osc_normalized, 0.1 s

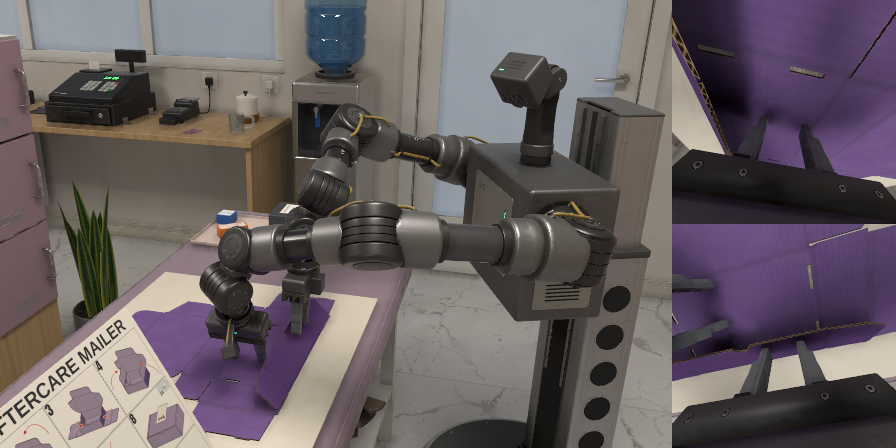R 537 52 56, 5 -1 -100, -38 -93 -1, 36. L 643 105 22, -16 -40 -90, 93 -38 1, 44. Base. Camera 629 1265 736, -13 -93 -36, -99 13 1

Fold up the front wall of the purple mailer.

[0.009, -0.004, -0.017, 0.000, 0.000, 0.000, 0.35, 0.000, 0.000, 0.000, 0.000, 0.000, 0.000, 0.18, 0.000, 0.000, 0.000]
